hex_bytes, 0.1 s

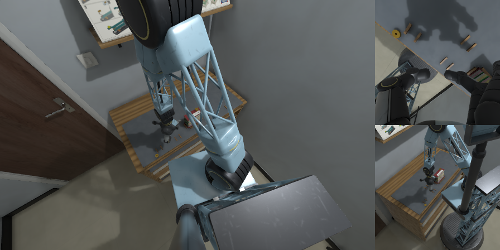R -116 804 386, 1 100 0, 26 -1 97, 30, tips 0 -28 158, 30 125 157, 0 25 160, -30 122 159. Base. Camera 1736, 0 86 50, 100 0 0

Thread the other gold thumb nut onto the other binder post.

8937498498068115BACD8800800800800800800800800800800800800800800800
